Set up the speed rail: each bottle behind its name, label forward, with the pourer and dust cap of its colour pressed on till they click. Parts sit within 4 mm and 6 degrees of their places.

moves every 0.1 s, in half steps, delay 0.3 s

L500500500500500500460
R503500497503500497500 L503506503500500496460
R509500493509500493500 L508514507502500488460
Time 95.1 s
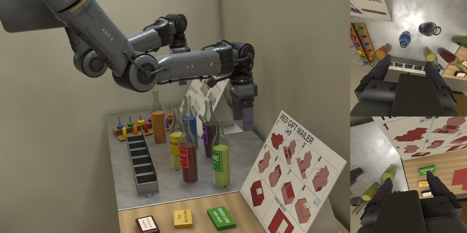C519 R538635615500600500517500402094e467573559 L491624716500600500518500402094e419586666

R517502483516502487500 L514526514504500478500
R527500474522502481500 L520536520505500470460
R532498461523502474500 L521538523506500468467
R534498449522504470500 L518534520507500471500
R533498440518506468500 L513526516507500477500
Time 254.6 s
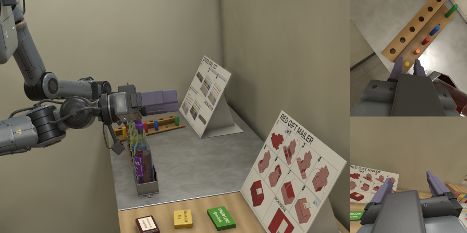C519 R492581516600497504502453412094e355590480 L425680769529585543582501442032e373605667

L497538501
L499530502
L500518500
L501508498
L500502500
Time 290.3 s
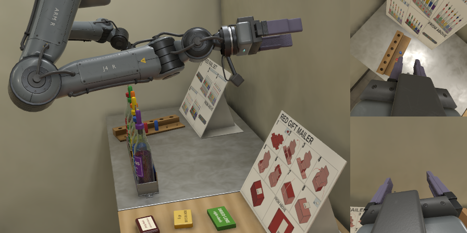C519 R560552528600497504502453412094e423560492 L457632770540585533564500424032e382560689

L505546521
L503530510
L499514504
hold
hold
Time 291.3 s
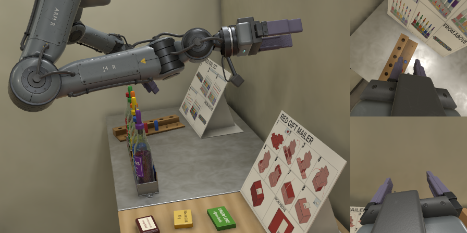C519 R560552528600497504502453412094e423560492 L460651784539586533564500423032e396562701

R500550500e499542502 L500548500e504542501
R500546500e499542502 L500544500e502542501
R500542500e500540500 L500542500e500542500
R500538500e501540498 L500538500e498540499
R500538500e500540500 L500538500e498540499
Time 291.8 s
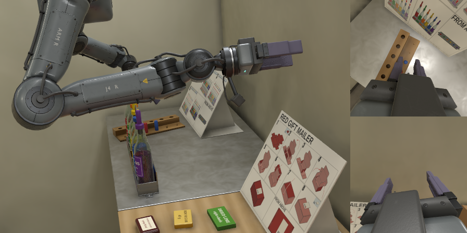C519 R560565528600497504502453412094e423570493 L460663784539586533564500423032e397572701

R500540500e500540500 L500540500e500540500
R500540500e500540500 L500540500e500540500
R500538500e500540500 L500538500e500540500
R500532500e501540498 L499532502e496540499
R500520500e503532497 L500520500e493532497
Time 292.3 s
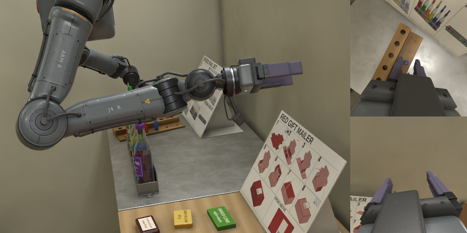C519 R560576528600497504502453412094e423582493 L460674783539586533564500424032e397583701

hold
hold
hold
hold
hold
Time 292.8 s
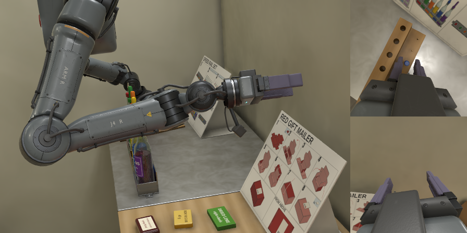C519 R560581528600497504502453412094e423590492 L460680784539586533564500424032e396592701

L499504502501500498500
L499506502503500497500
hold
L500502500
hold
hold
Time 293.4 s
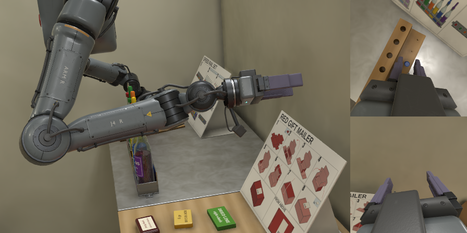C519 R560582528600497504502453412094e423590492 L460681784540585534564500424032e396592700

hold
L499516502
L499532504
L499538502
L500538500
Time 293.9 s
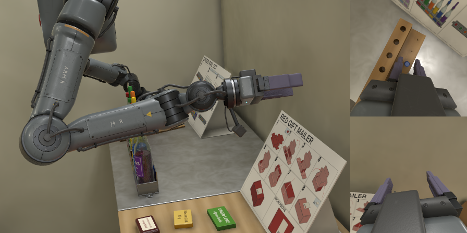C519 R560582528600497504502453412094e423590492 L460681784540585534564500424032e396592700

L500528500
L500516500501500498500
L499508502
hold
hold
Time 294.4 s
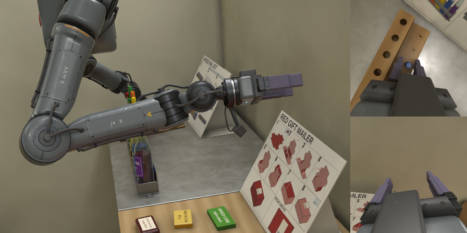C519 R560582528600497504502453412094e423590492 L460690784541585534564500423032e402593702

L500500500500500500468
hold
hold
hold
hold
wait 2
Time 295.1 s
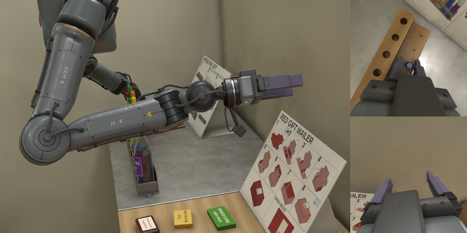C519 R560582528600497504502453412094e423590492 L460691784541584534564500424032e403593702

hold
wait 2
L500478500
L501452498
L500426494499502502500
L504406489500504500500
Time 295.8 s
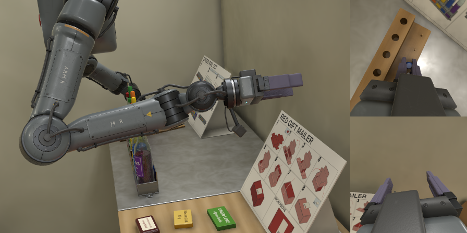C519 R560582528600497504502453412094e423590492 L460690784541585534564500424015e403593702

L506396483500506500500
L509396476498508499500
L513398471498510499500
L514398469500512500500
L515398467500512500500
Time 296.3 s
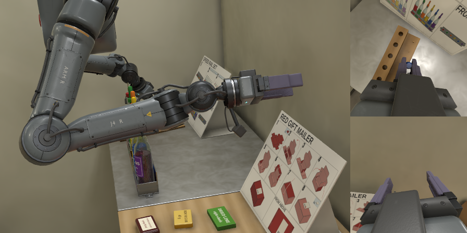C519 R560582528600497504502453412094e423590492 L461666781542585533562500421015e390590699

L516402463498512499500
L520414458498514499500
L524430449498518499500
L530452428498524499500
L536468411500530500500
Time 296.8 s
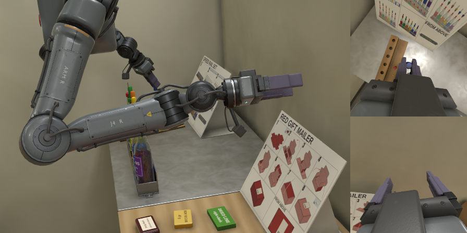C519 R560582528600497504502453412094e423590492 L465639772545585529553500415015e382585699

L539480402500534500500e476476506
L541486398498534499500e479474511
L539490397498534499500e492488505
L540490393498534499500e500494506
L540488395498534499500e496476526
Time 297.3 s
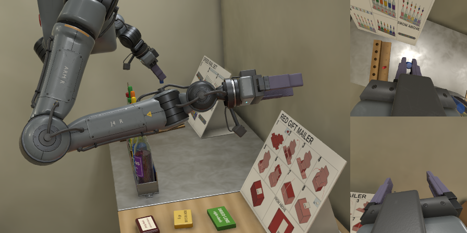C519 R560582528600497504502453412094e423590492 L474628749550585516530501405015e377580700

L539488397500536500500e502476535
L539488397500536500500e517490530
L540488395498534499500
L540488395498534499500
R500502500 L539488397500534500500e541478561
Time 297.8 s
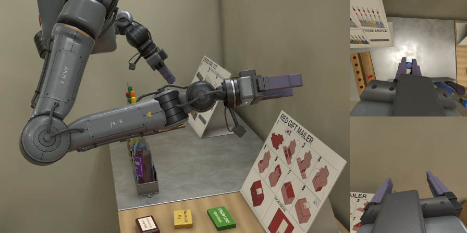C519 R560582528600497504502453412094e423590492 L485625721553585499497501400015e376576704

L539488397500534500500e553472569
L536486398498536499500
L538486395498534499500
L537488396500534500500
L536488400500534500500e608496543
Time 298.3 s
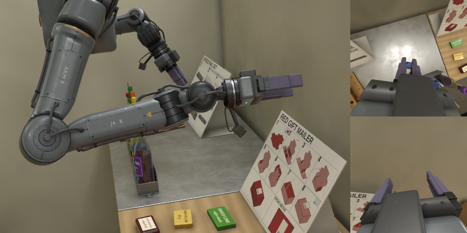C519 R560582528600497504502453412094e423590492 L495621691550585482465501406015e387573717

L534488404497534501500e612506525
L534488404497532501500e617524502
L535488402500532500500e621520492
L531492411500530500500e612508491
L526496424500526500500e594502489
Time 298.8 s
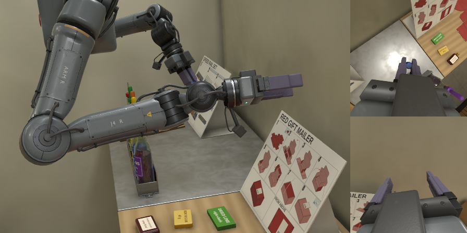C519 R560582528600497504502453412094e423590492 L505618664541585466437500422015e414574728

L518504447500518500500e562502489
L509512469500510500500e530500494
L503512486
hold
hold
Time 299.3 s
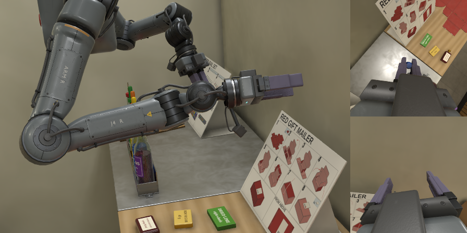C519 R561582528600497504502453412094e423590492 L512618643533585459421500438015e441577725

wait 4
L501500503
hold
hold
hold
B498500503
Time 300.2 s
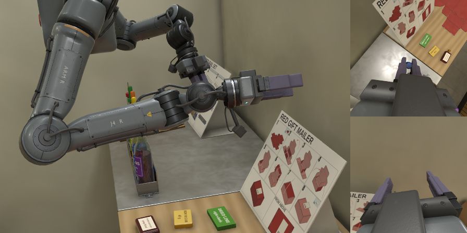C519 R560582528600497504502453412094e423590492 L512619643532585458421500439015e442577724

B488502513
B474504529
B459505544
B449505555
L496500499 B444505560
B445505560
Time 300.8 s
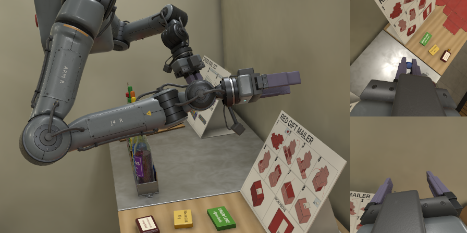C519 R559581534600496509506453412094e422590492 L506618646534585460423500436015e432577725

B451505555
B461505544
B474504529
B489501513
hold
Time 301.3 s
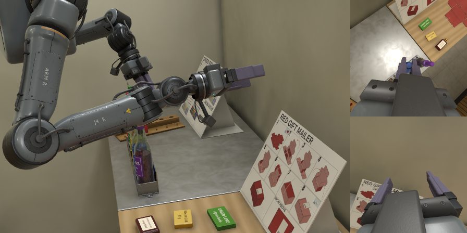C519 R540582559595497530525453415094e416590489 L463619658542585468439500421015e375577719

hold
L500500500
hold
hold
hold
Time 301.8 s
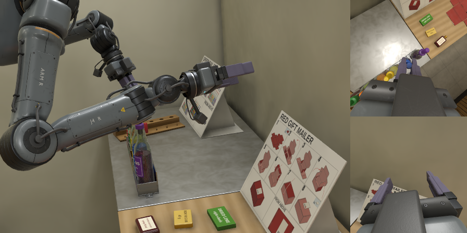C519 R535582565594496535529453417094e415590488 L454618659544585470444500417015e362577715

hold
L501500498498502499500e499490508
Le499488508
hold
hold
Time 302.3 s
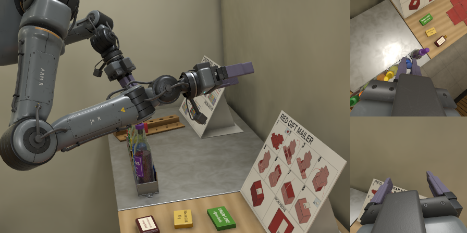C519 R535582565594497535530453417094e415590488 L454619659544585470444500417015e362577715

hold
hold
L500506500
L498514499
L499524497501500498500
L498538499
